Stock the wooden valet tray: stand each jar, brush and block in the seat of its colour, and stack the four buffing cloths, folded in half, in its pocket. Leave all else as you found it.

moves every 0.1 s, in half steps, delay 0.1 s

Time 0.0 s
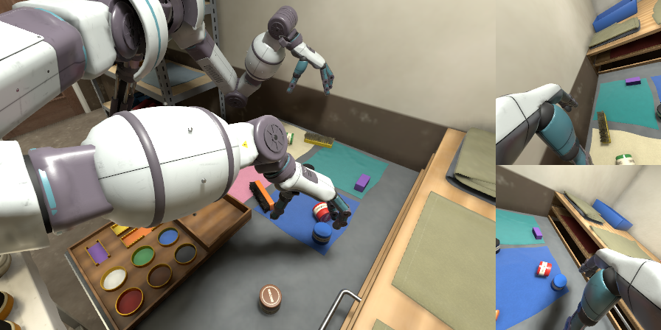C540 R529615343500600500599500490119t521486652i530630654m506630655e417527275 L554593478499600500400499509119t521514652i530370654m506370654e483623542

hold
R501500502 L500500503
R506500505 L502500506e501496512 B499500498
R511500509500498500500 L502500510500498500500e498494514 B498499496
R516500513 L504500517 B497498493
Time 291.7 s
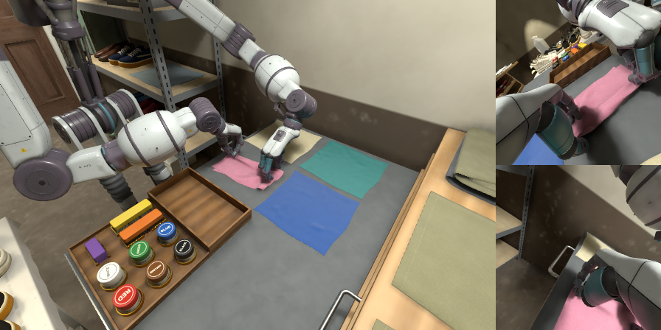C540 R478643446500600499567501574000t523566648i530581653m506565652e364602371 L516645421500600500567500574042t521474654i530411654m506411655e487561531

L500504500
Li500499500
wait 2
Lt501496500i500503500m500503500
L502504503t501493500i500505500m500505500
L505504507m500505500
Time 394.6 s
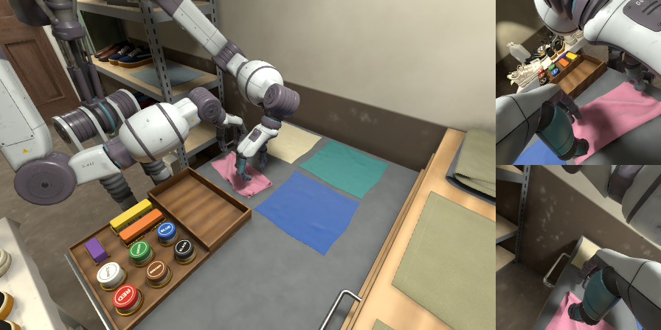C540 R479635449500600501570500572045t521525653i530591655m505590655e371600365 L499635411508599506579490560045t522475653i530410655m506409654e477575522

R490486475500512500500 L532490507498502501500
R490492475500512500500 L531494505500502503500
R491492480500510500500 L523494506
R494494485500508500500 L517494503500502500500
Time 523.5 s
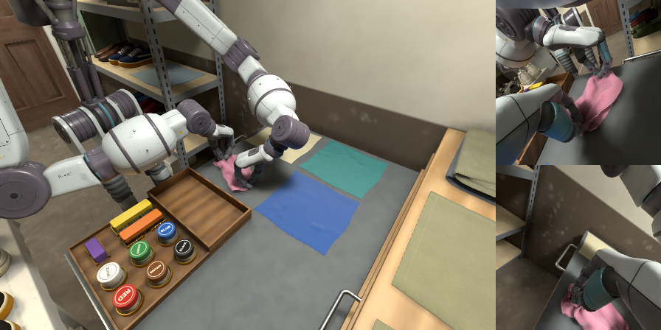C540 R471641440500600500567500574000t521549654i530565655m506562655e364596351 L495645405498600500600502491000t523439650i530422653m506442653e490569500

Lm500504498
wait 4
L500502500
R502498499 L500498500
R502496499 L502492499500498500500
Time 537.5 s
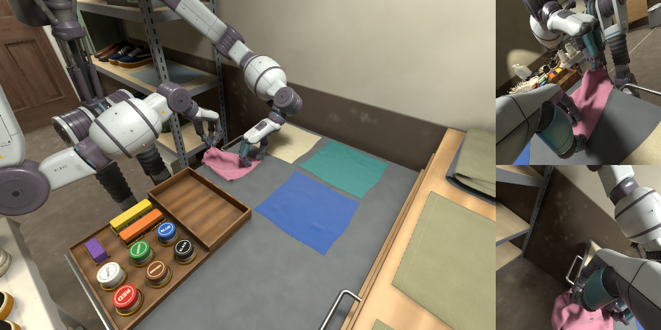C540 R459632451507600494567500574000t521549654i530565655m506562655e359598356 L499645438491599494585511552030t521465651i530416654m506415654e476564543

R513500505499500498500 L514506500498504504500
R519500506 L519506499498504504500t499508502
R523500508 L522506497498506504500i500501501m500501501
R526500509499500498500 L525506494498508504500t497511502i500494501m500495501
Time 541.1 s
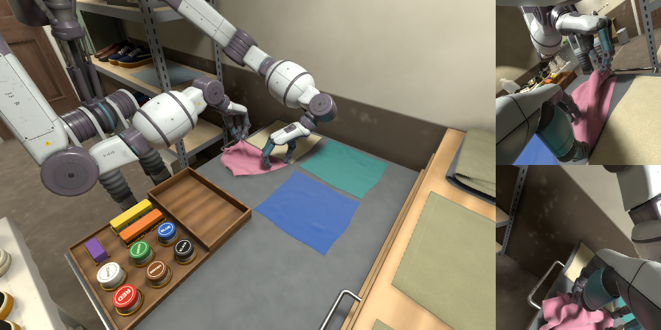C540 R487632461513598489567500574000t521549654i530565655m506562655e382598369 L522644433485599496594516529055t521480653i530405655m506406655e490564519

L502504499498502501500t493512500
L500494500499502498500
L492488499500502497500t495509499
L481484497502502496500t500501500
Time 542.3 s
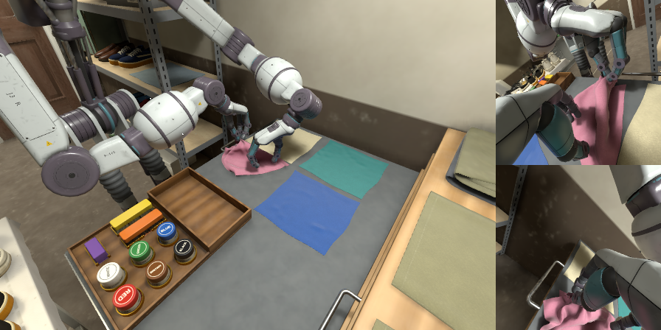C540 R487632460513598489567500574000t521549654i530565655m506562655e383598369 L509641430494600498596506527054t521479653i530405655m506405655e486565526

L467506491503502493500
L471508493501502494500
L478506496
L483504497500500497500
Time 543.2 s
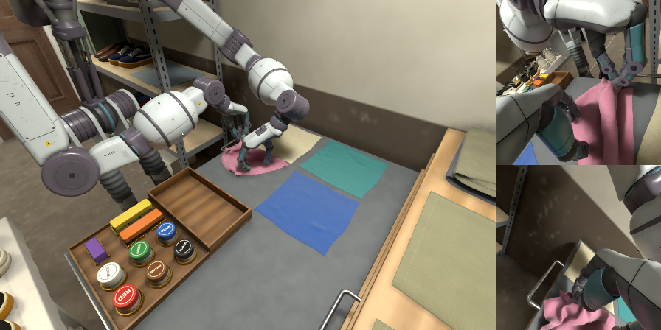C540 R487632460513598489567500574000t521549654i530565655m506562655e383598369 L502642428500600500597500525054t521479653i530405655m506405655e484565528

L499516498
L499520498
L499520498
L500514500
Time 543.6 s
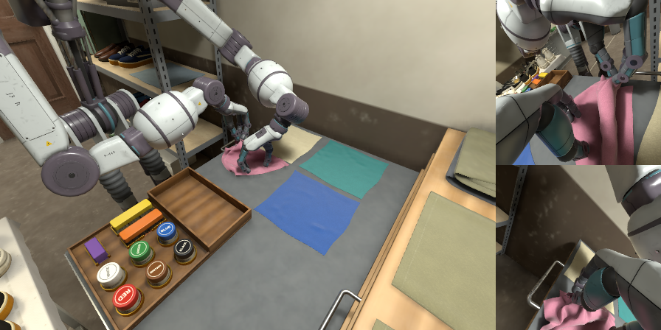C540 R487632461513598489567500574000t521549654i530565655m506562655e382598369 L502645428500600500597500525054t521479653i530405655m506405655e484566527

L500510500
L500508500
hold
L500506500t500499500
L500504500
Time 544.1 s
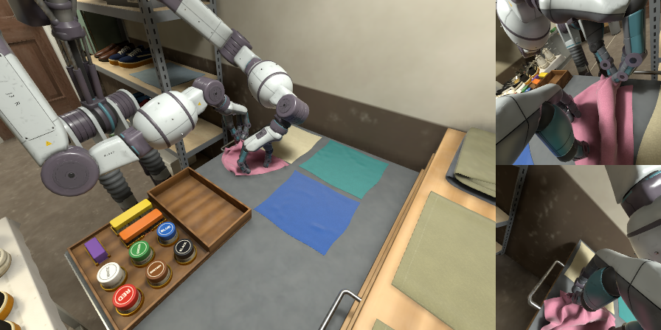C540 R487632461513598489567500574000t521549654i530565655m506562655e382598370 L502645428499600500597501525054t521479653i530405655m506406654e484567527

Lm500499500
hold
R500500500
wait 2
Lt500496500i500504500m500503500
Lt500495500i500505500m500505500
Lt500495500
L500506500t500495500i500506500m500505500
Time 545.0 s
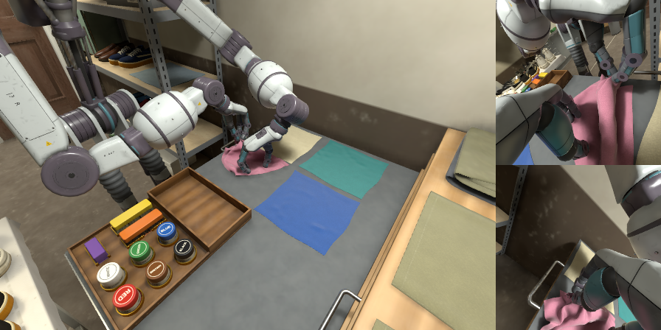C540 R487632461513598489567500574000t521549654i530565655m506562655e382598369 L502645428499600500597501525050t521477654i530407655m506407654e484567527

Lt500495500m500505500
Lt500495500i500501500m500505500
L503504500t500494499m500505500
Lt500494499m500505500
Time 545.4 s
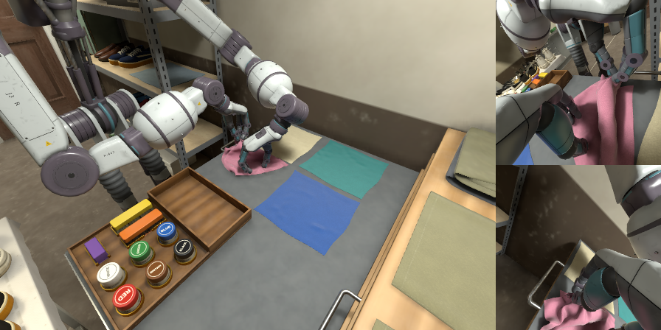C540 R487632461513598489567500574000t521549654i530565655m506562655e382598369 L501645428499600500597501525043t521474654i530408655m506414654e484567527

Lt500494500m500505500
L500504500m500505500
Lt500497500m500505500
Lt500495500m500505500
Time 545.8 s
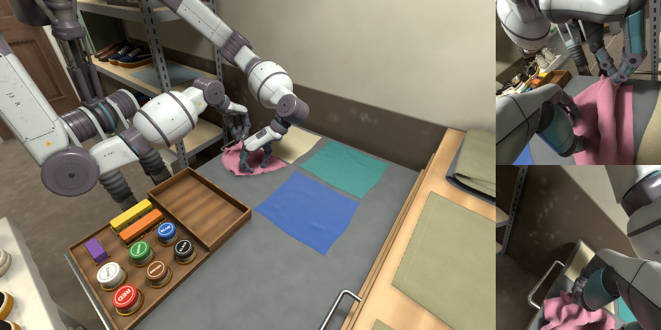C540 R487632461513598489567500574000t521549654i530565655m506562655e382598369 L502645428499600500597501525034t521468654i530407655m506420654e484567527

L500506500m500505500
Lt500495500m500505500
Lt500494500m500505500
L500504500t500494500m500505500
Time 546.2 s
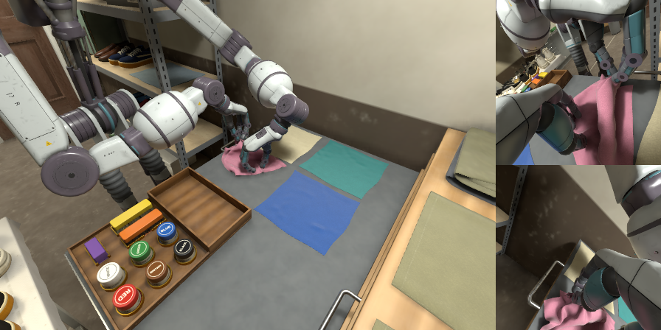C540 R487632461513598489567500574000t521549654i530565655m506562655e382598369 L502645428500600500597500525029t521465654i530406655m506426655e484567527

Lt500492499m500505500
Lt500491499m500505500
Lt500491499m500505500
Lm500506500
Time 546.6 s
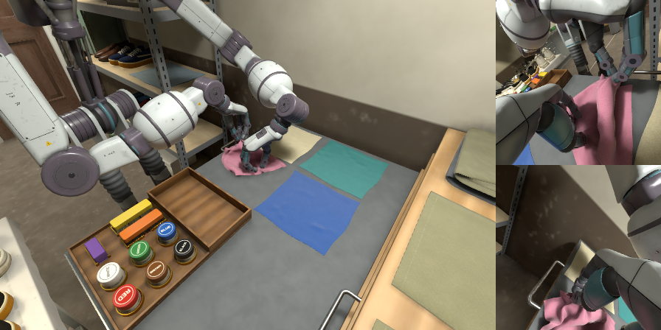C540 R487632461513598489567500574000t521549654i530565655m506562655e382598370 L502645428500600500597500525021t521461654i530407655m506432655e484566527

Lt500493499m500506500
Lt500492499
Lt500492499
Lt500493499
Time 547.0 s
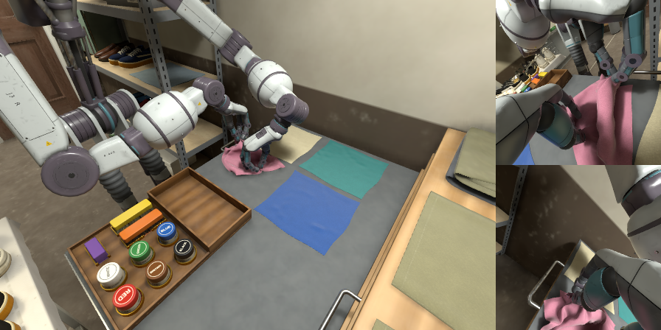C540 R487632461513598489567500574000t521549654i530565655m506562655e382598369 L502645428500600500597500525012t521456654i530408655m506438655e484567527

Lt500493499
Lt500493499
Lt500494499
Lt501494498i500503499m500502498
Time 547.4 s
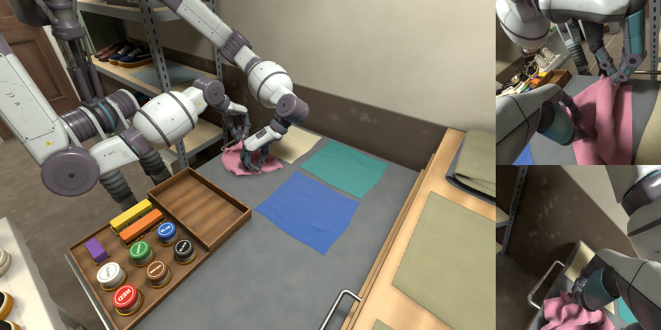C540 R487632461513598489567500574000t521549654i530565655m506562655e382598369 L502645428500600500597500525008t521451654i530408655m506439655e484567527

L497506500t501487496i500508499m500504498
Lt502481493i500512498m501507497
Lt502482493i500512498m501507497
hold
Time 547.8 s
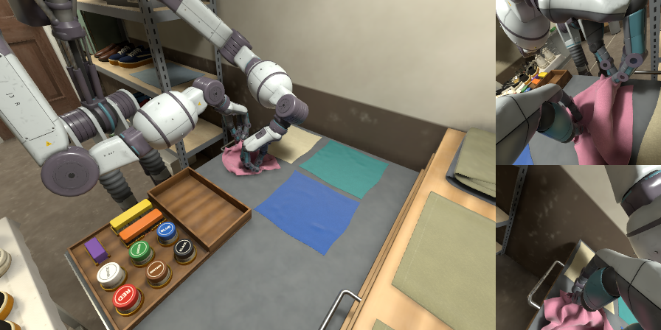C540 R487632461513598489567500574000t521549654i530565655m506562655e382598369 L501645428500600500597500525000t523438650i530415654m506442654e484567527

hold
hold
L502504499
hold
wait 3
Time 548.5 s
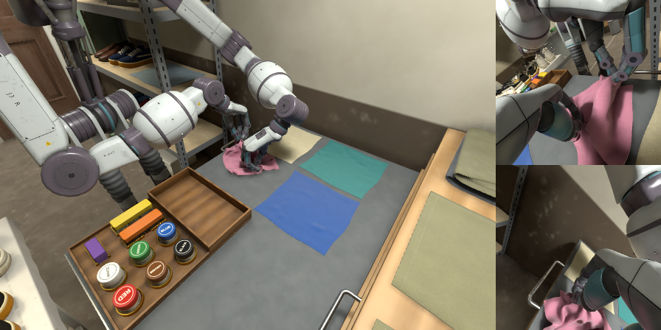C540 R487632461513598489567500574000t521549654i530565655m506562655e382598369 L501646428499600500597501525000t524434648i530420653m506444653e484567527

R499498498 L502500499
R496492498 L502494499500498500500
R491484494502500503500 L502482496497494500500
R486478490503500505500 L503470493496492498500
R483474483503500505500 L503462490496490498500
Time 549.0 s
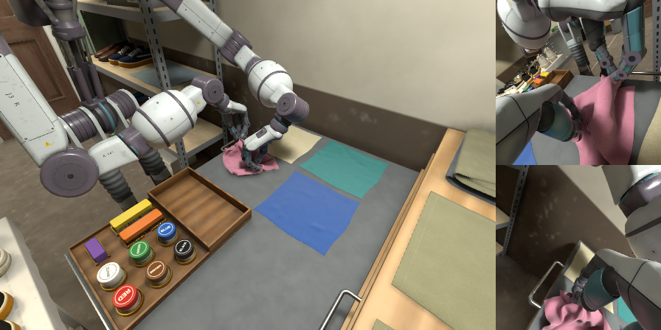C540 R486630460512599489567500574000t521549654i530565655m506562655e382598369 L502643427500600499596501528000t524434648i530419653m506444652e484567528

R480470478503500505500 L504456488496486498500
R483468473505500507500 L504456485496484498500
R490478482 L502472489497488500500
Lm500497499
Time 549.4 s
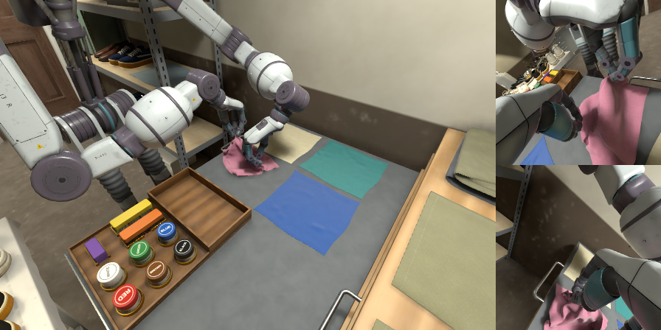C540 R482624455509599492567500574000t521549654i530565655m506562655e381598365 L503635425502600497593499537000t524434648i530419653m506444652e484565531

L500502500
Lt500497499
Lt499504502i500499500m500497501
Lt497516505i500496501m499494503
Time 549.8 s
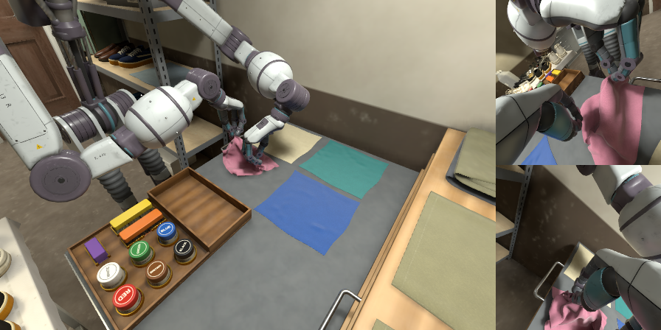C540 R482624455508599492567500574000t521549654i530565655m506562655e381597364 L503635424502600496593500538000t524433648i530419653m506442651e484565531

Lt497520505i500504502m499488503
L500500500t497523504i500509501m500488502
R501504502 Lt499517502i500506500m500485502
R504508502499500498500 Lt500514501i500498500m500487501
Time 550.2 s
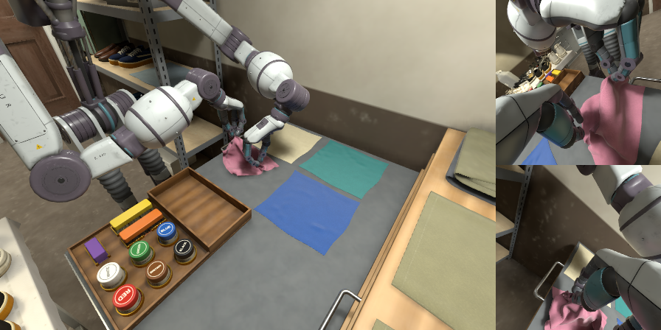C540 R482624455508599492567500574000t521549654i530565655m506562655e381597364 L503635424502600496593500538007t521454653i530423655m506430654e484565531

R506512505 Lt500512500i500492500m500487500
R507516507499500498500 Lt500512500i500490500m500489500
R509520509498500497500 Lt500511500i500490500m500490500
R509524509 Lm500493500
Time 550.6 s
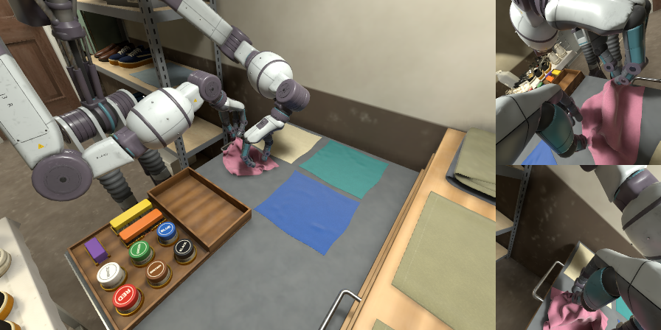C540 R483626456509599492567500574000t521549654i530565655m506562655e381598365 L503635424502600496593500538034t521469653i530415655m506414655e484565531

R509522509498500497500 L501502502500502500500
R510522508498500497500 L505504504501504502500
R510522508498500497500 L509506506503506500500
R509520509498500497500 L510508508503508500500
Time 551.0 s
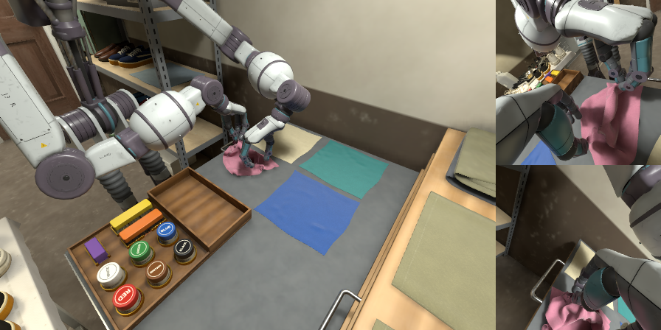C540 R485631458511599490567500574000t521549654i530565655m506562655e381598367 L503635425501600497593500536045t521474653i530410655m506409654e484565531

R507516507 L509512506504510502500
R506512505499500498500 L506516505502510503500
R504508502 L504518502502508503500
L502518503502506503500
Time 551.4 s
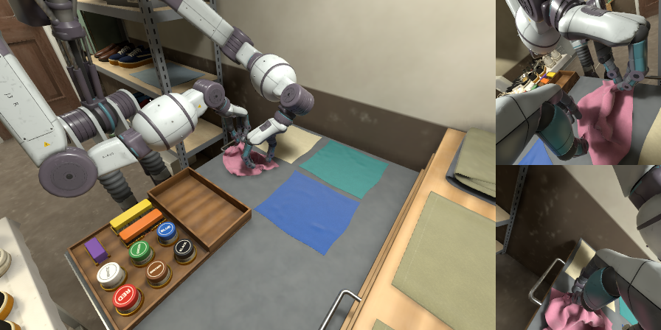C540 R487634459512599489567500574000t521549654i530565655m506562655e382598369 L505638426499600498595501530045t521474653i530410655m506409654e485565528

R500502500 L501518502503504500500
L500518500
L500516500500502500500
L500512500
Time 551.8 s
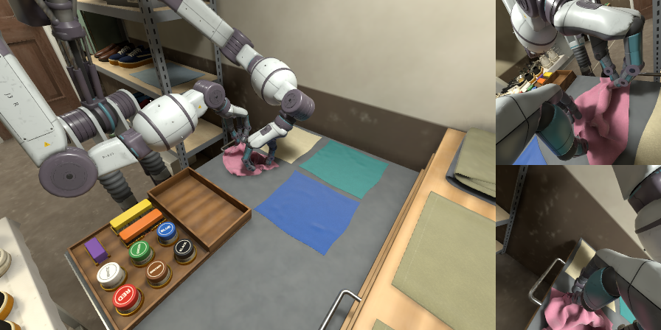C540 R487634459513599489567500574000t521549654i530565655m506562655e382598369 L505641426499600500596502528045t521474653i530410655m506409654e485566526

L500508500500500500500
hold
L500502500
hold
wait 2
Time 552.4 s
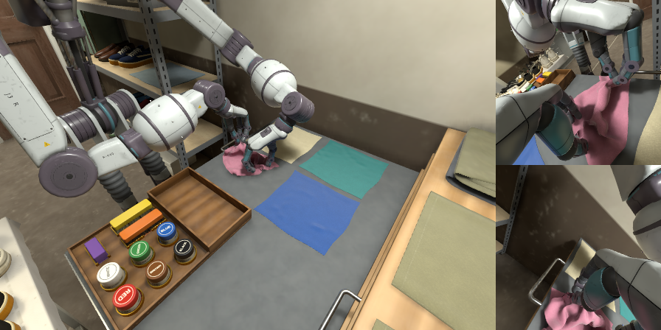C540 R487634459513599489567500574000t521549654i530565655m506562655e382598369 L505643426498600499596502527045t521474653i530410655m506409654e485566525

hold
hold
R498500501
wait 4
L500506500
L500512500
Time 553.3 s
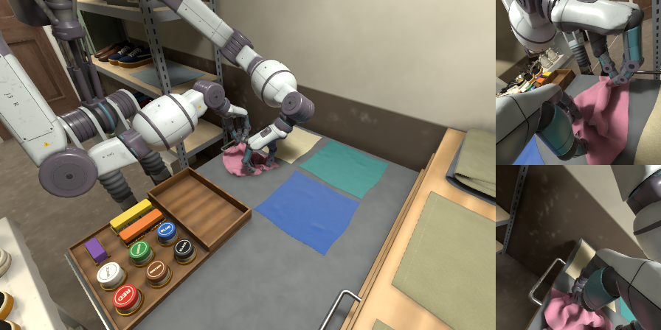C540 R487634459513599489567500574000t521549654i530565655m506562655e382598369 L505643426498600499596502527045t521474653i530410655m506409654e485566525

L500516500
L500514500
L500510500
L500506500
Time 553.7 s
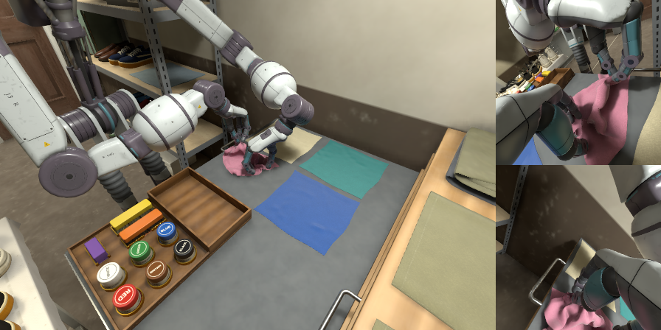C540 R487634459513599489567500574000t521549654i530565655m506562655e382598369 L505645426498600499596502527045t521474653i530410655m506409654e485567525

hold
R500500500
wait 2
Lt500502500i499498499m500498500
L501504502t500507500i499494499m500495500
Lt500512500i500490500m500492500
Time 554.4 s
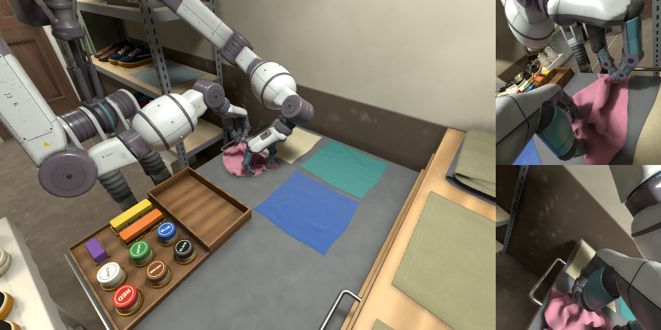C540 R487634459513599489567500574000t521549654i530565655m506562655e381598369 L505645426499600500596501527045t521474653i530409655m506409654e485567525

L503502500500502500500t500517500i500489500m500490500
Lt500521500i500490501m500489500
R500500500 L503502500500502503500t500521499i500488500m500488500
L500504500500502503500t500510500i500484500m500486500
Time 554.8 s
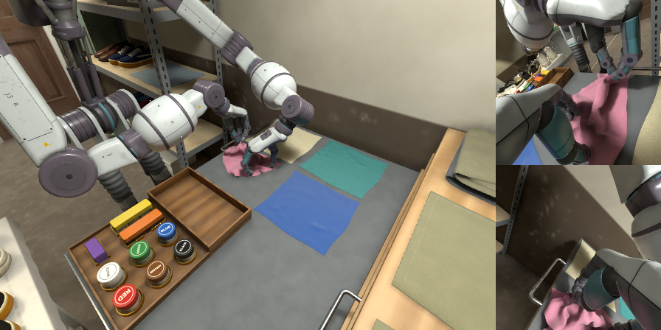C540 R487634459513599489567500574000t521549654i530565655m506562655e382598369 L506645426499600500596501526071t521490653i530399654m506398654e485567524

L502504499500502500500t500507500i501482499m500488500
Lt500509500m500489500
L504502499500502500500t500514499i500493500m500487500
Lt500517497i500497501m500483499
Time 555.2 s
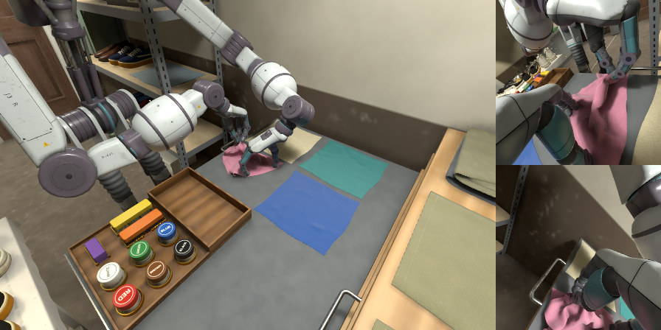C540 R486634459513599489567500574000t521549654i530565655m506562655e381598369 L506645426499600500597501526098t522500653i530379654m506385654e485567524

L502502499500502500500t500516496i500494500m500480499
L500502500500502500500t500507498i500495499m500484498
L502502499t500499501i500496499m500490499
L502502499500502500500t500495502m500501500
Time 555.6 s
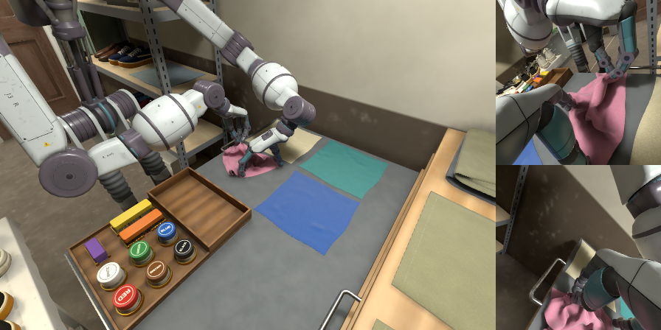C540 R487634459513599489567500574000t521549654i530565655m506562655e381598369 L506646426498600500597502524119t521519650i530372654m506364654e485567523

L502502499500502500500m500507502
L502502499500502500500t500497501m500508501
L502504499500502500500m500507501
L503506500t500498501m500507501
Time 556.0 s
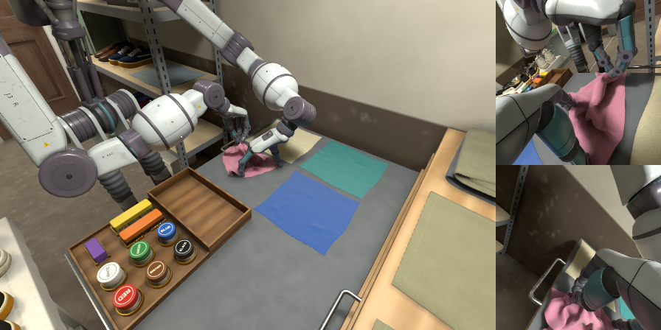C540 R487634459513599489567500574000t521549654i530565655m506562655e381598369 L507646426498600499597502523119t522515651i530370653m506365654e486567523

L503504500500502500500
Lm500507501
hold
L503504500502502499500t498498500m500506501
